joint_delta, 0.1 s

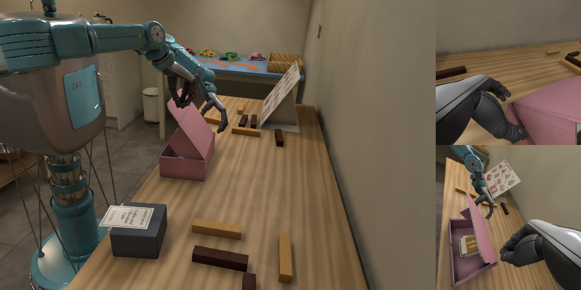R joints 114 41 -99 106 87 -57 33, 507 -103 270, -7 1 -100, 80 60 -5, 0, tips 14 44 124, 21 52 126, 4 52 124. L joints 86 42 -99 80 107 -33 35, 570 127 104, -27 -61 -74, -96 14 23, 71, tips 15 -4 125, 22 -90 126, 4 -90 126. Torso joints 323. Base. Camera 722 -946 576, -9 88 -46, 99 13 5

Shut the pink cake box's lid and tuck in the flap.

R505407505457528492520500t501502499i500497499m500500500 L492484494492487516513501t500500500i500500500m500500500 T499 B500500500
